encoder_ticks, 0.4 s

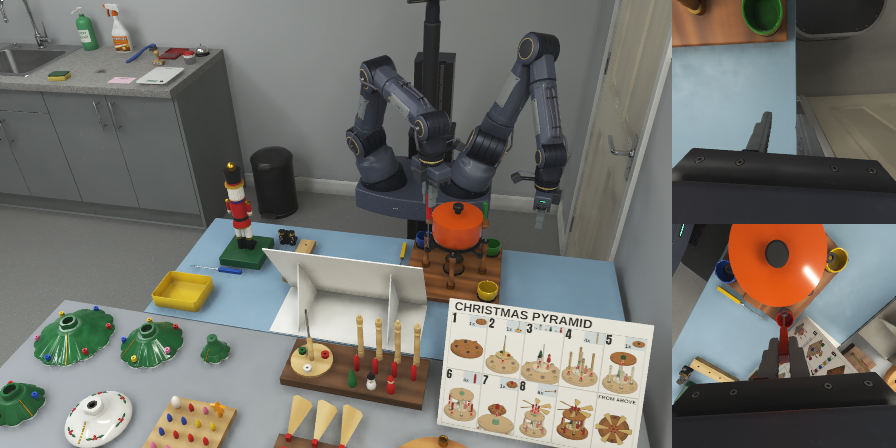R joints -47 45 -14 64 -6 84 -97, 471 69 1059, 0 0 -100, 71 70 0, 11. L joints -1 2 -35 127 -23 42 64, 272 381 891, 0 0 -100, -99 14 0, 30. Torso joints 477. Base. Camera 1764 208 1902, -78 -25 -58, -26 96 -6
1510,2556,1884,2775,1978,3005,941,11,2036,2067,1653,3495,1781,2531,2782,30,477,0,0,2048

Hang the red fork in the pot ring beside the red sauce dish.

1512,2556,1884,2785,1977,2994,940,0,2036,2067,1653,3495,1781,2531,2782,30,477,0,0,2048
